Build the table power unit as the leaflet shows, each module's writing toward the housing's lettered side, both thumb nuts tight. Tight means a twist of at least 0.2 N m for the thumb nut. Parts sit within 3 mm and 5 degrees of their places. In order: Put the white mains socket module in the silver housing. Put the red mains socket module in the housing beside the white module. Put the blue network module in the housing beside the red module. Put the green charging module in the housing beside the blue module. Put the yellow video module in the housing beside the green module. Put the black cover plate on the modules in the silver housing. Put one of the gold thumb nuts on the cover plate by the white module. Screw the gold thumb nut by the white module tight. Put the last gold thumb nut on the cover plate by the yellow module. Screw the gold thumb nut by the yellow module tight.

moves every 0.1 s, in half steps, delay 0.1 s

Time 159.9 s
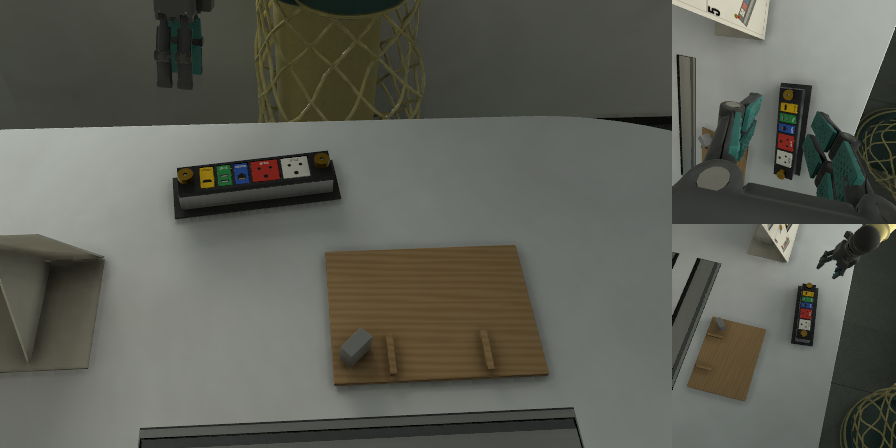C552 R446685466494592462505539592060e347656544

hold
hold
hold
hold
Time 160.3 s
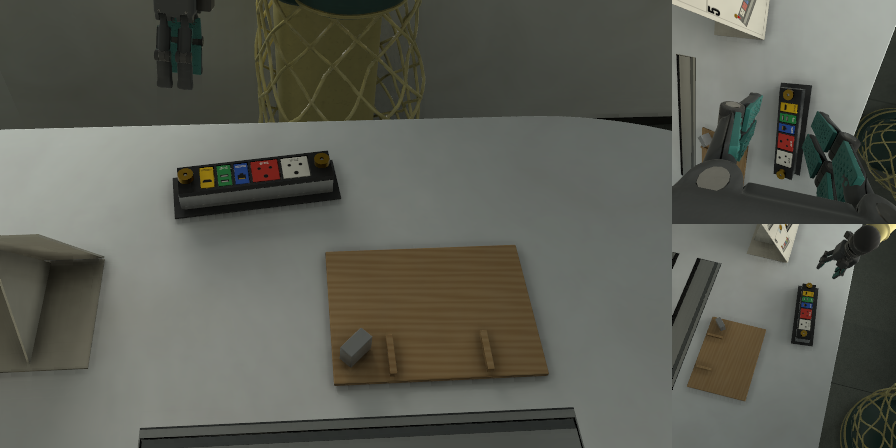C552 R446685466494592462505539592060e347656544

hold
hold
hold
hold
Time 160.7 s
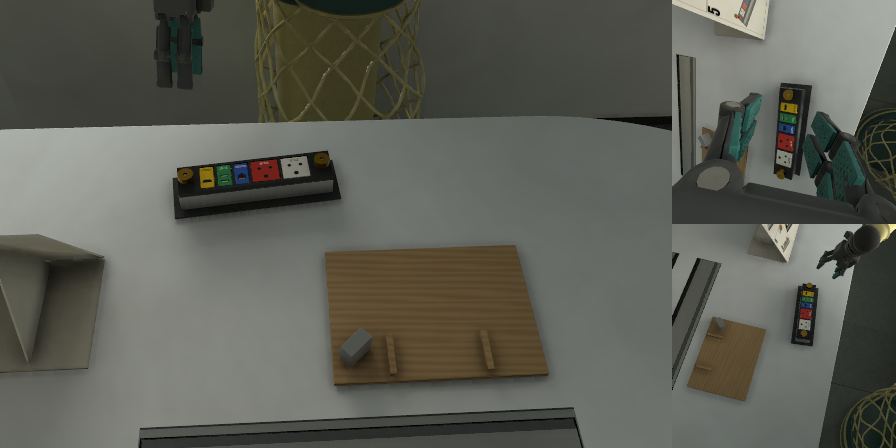C552 R446685466494592462505539592060e347656544

done
